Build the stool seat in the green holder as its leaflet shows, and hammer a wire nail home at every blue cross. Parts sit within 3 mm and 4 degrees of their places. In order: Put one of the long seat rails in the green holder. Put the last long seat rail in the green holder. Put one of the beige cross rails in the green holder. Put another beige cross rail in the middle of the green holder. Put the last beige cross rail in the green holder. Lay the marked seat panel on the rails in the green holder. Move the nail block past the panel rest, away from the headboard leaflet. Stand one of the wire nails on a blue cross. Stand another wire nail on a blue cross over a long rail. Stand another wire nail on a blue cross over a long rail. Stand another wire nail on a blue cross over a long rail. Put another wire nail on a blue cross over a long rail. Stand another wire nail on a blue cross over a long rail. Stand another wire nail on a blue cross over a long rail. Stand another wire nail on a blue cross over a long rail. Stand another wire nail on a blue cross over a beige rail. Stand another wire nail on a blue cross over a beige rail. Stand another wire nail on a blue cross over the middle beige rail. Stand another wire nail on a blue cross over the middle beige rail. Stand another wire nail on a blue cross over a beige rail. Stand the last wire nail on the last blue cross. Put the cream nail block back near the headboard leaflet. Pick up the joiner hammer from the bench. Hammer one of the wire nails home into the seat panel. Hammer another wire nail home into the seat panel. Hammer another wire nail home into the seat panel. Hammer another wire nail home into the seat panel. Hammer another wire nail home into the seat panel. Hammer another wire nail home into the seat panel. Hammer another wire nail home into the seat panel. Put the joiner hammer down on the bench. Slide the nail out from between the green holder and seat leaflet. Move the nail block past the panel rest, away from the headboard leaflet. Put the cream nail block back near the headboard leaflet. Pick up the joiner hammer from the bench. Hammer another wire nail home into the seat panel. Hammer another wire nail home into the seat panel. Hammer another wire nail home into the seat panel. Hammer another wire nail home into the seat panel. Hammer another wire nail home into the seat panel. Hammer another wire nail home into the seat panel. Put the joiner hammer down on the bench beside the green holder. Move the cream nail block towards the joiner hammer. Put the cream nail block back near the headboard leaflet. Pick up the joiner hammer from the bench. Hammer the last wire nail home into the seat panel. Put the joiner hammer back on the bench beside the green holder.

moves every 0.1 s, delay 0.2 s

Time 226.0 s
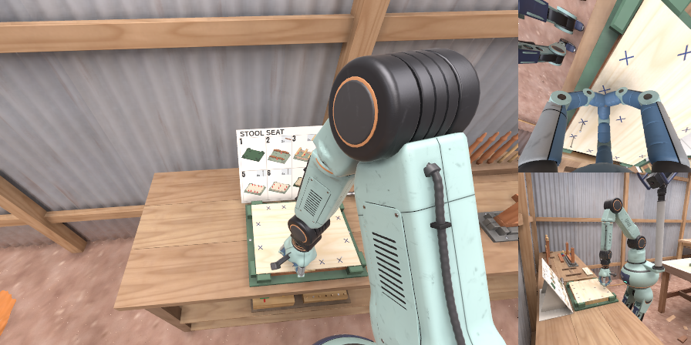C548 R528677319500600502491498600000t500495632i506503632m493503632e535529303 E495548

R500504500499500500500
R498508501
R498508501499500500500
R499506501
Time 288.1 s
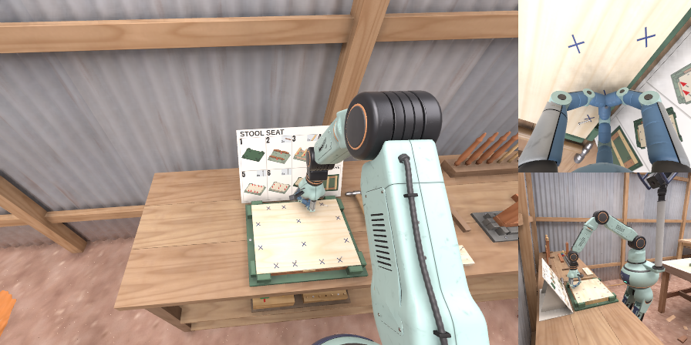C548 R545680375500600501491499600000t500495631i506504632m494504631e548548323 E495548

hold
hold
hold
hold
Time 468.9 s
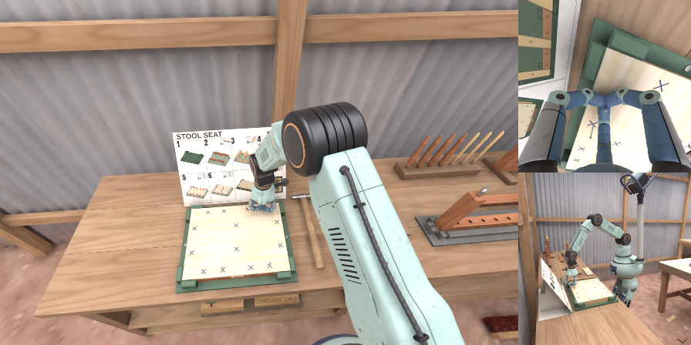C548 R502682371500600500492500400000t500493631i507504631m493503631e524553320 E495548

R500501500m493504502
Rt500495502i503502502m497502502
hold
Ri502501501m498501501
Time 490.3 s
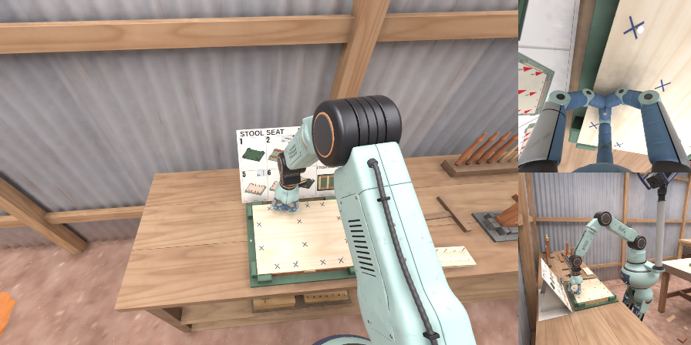C548 R523683373500600500489500401000t500495630i506503630m495504630e536551322 E495548

R500507499
R500505500
R500504500
R500502500m521487478
hold
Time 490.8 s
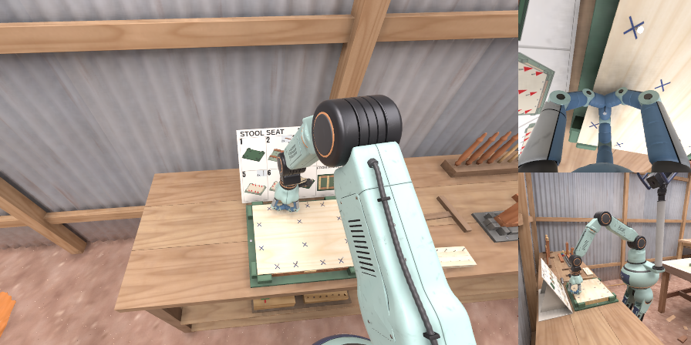C548 R523683373500600500489500401000t500495630i506503630m495503630e536551322 E495548

hold
hold
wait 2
R500500500
hold
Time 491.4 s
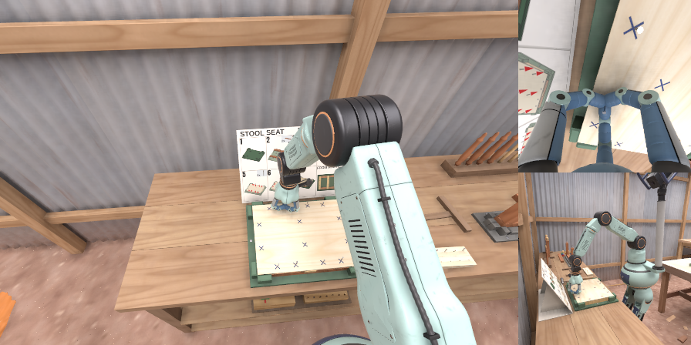C548 R523683373500600500489500401000t500495630i506502630m495503630e536550322 E495548

hold
R500501500
Rt500514488i479489479m520489480
Rt500507495i489495492m510494492
Rt500499500i500501500m500501500
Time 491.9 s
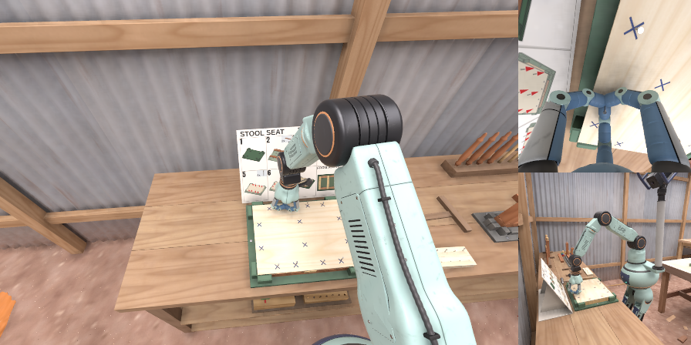C548 R523682373500600500489500401000t500495631i506502631m495503630e536550322 E495548

Rt500496500i503502500m498502500
Rt500494500i505504500m496504500
Rt500490500i508507501m492505501
hold
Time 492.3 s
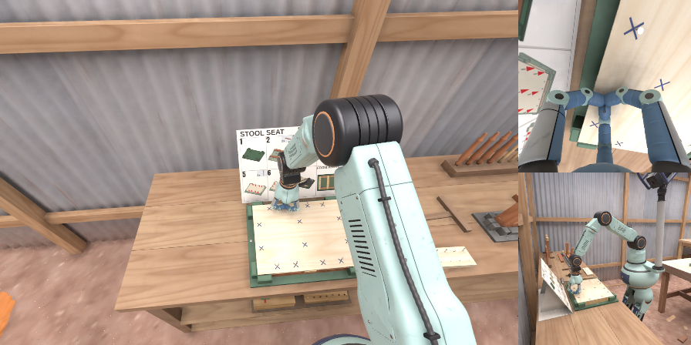C548 R523682373500600500489500401000t500492631i508503631m493504631e536550322 E495548

Rt500494501i504504501
Rt500498501i502502501m498501501
hold
R500500499t500502500i499499500m501499500
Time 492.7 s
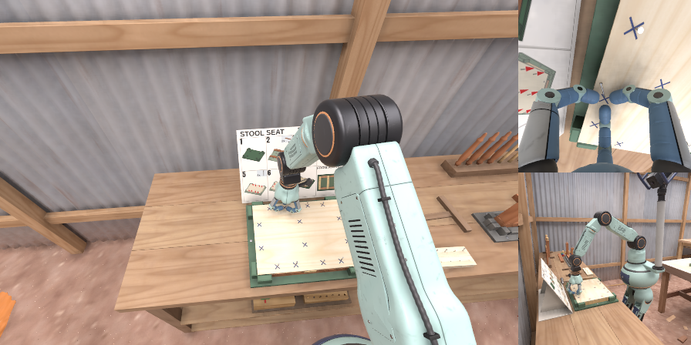C548 R523682373500600500489500401017t500483632i514509632m486509632e536550322 E495548

hold
Ri498498499
Rt500500501i500500501m499500501
Ri501500501m499500501
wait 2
R501490500t500499501
R501478500500501500500
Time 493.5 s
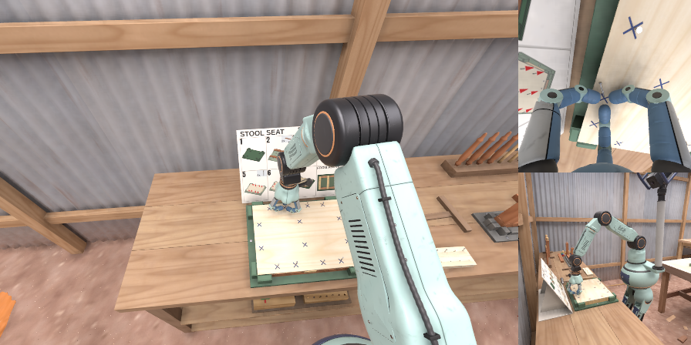C548 R523682372500600500489500401015t500485632i513508632m487508632e536550321 E495548

R500470500500505500500t500502499i497499499m503499499
R500470499500510500500t500501500i500501500m500501500
R501481500500520500500t500502499i498499499m503499499
R501494501499529500500t500500501i500500501m500500501
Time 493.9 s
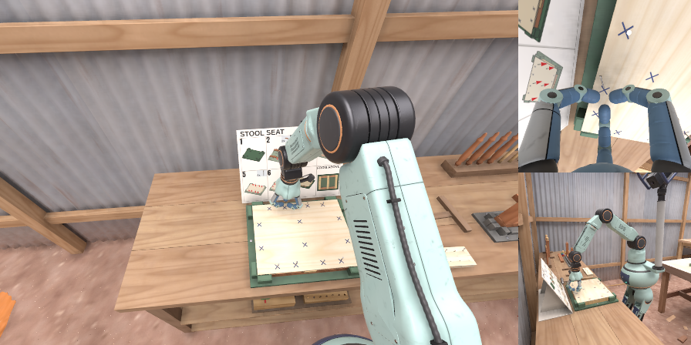C548 R523674372500600500485500401015t500484633i513508632m487508632e536545318 E495548

R501500502499533500500
R501501501500534500500
R501500501500534500500
R501500501500533500500
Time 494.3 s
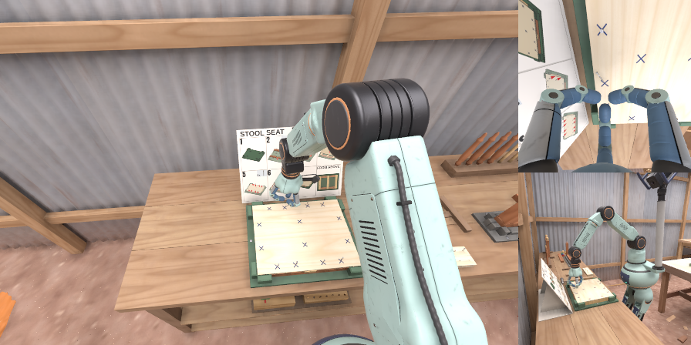C548 R524669373500600500449500414013t500485633i512508633m488507633e537542316 E495548

R502500501500533499500
R502500501500533499500
R501500501500533500500
R501501500500533500500
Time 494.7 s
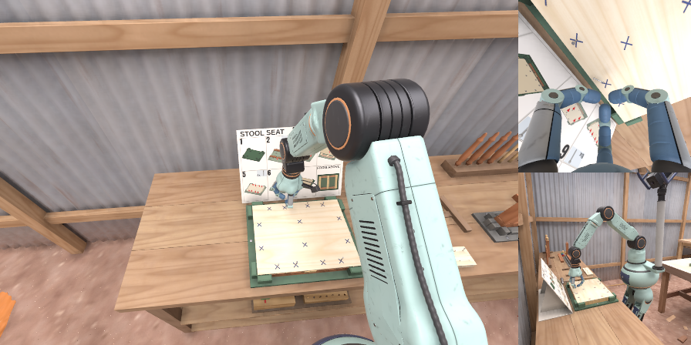C548 R524669373500600500413500450013t500485633i513508633m488508633e537542316 E495548

R501501500500534500500
R501500501500534500500
R501500501500533500500
R501500501500533500500
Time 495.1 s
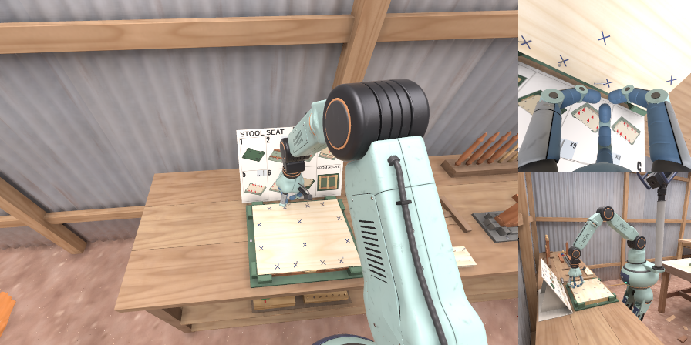C548 R525669373500600500400500499013t500485633i513508633m488508633e538542316 E495548

R502500501500533500500
R502500501500533500500
R501500501500533500500
R501500501500533500500
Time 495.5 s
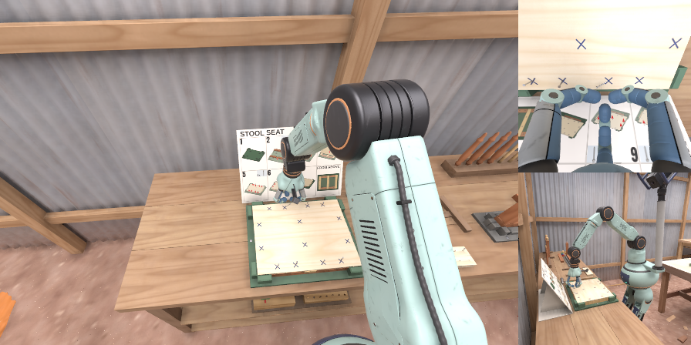C548 R525669374500600500412500548013t500485633i513508633m488508633e538542317 E495548

R501500501500533500500
R501500501500534500500
R501500501500534500500
R501500501500533500500
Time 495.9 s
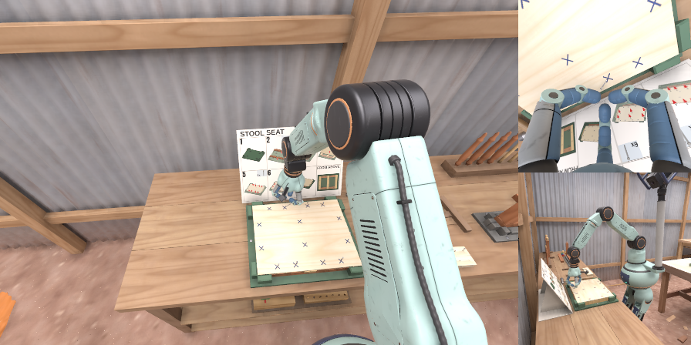C548 R526669374500600500446500584013t500485633i513508633m488508633e538542317 E495548

R501500501500533500500
R501501501500533500500
R501501501500533500500
R501500500500533500500
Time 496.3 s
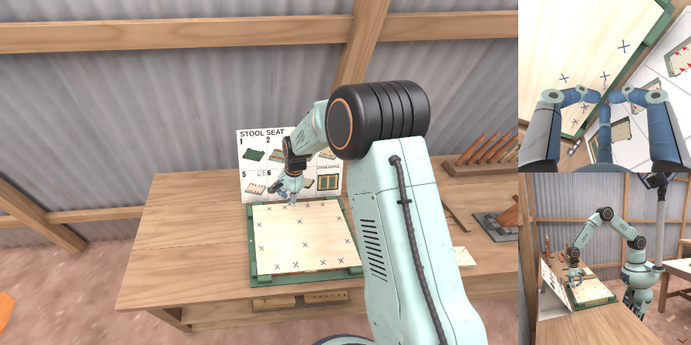C548 R526669375500600500495500600013t500485633i513508633m488508633e539543317 E495548

R501500500500534500500
R501500501500534499500
R501500501500534499500
R501500501501533500500
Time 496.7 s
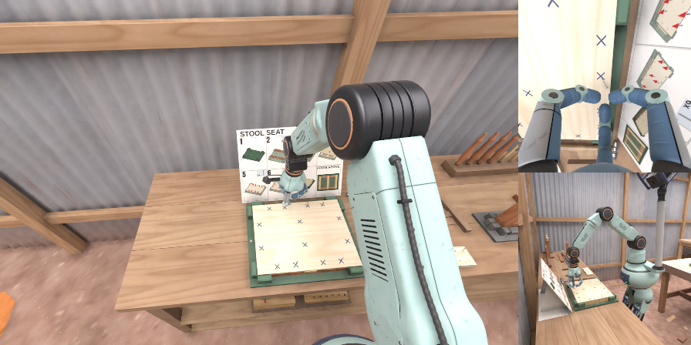C548 R527669375500600500538500592013t500485633i513508633m488508633e539543317 E495548

R502500501501533500500
R502500501500533500500
R501500501500533500500
R501500501500534500500
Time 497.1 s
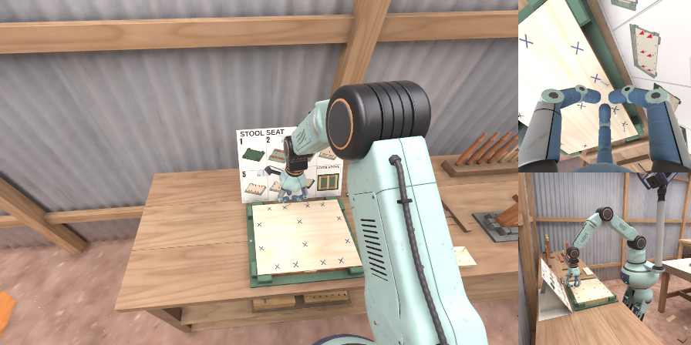C548 R527669376500600500583500557013t500485633i513508633m488508633e539543317 E495548

R501500500500534500500
R501500500500533500500
R501500501500531500500
R501501501500529500500
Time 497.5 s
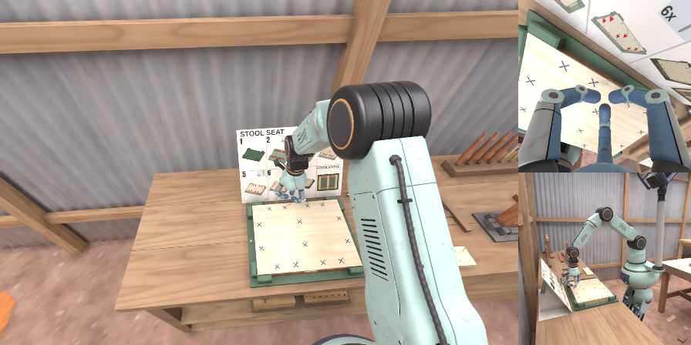C548 R528669376500600500600500509013t500485633i513508633m488508633e539543318 E495548

R501505501500524500500
R501510500500517500500
R501514500500510500500
R500516500
